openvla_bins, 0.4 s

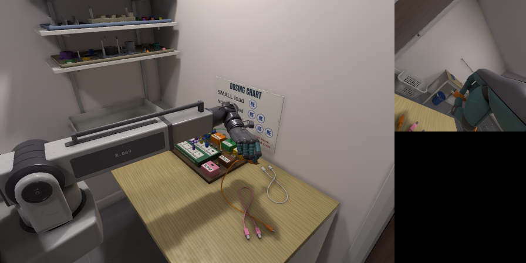R 182 111 725, 9 99 -11, 27 -13 -96, 0, tips 20 37 104, 19 58 104, 7 32 70, -8 28 64, -17 31 56. Base. Camera 693, -3 -87 -49

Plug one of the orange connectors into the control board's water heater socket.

108 93 115 101 80 137 0 128 128 128 128 128 128 128 128 128 128 128 128 128 128 128 128 128 128
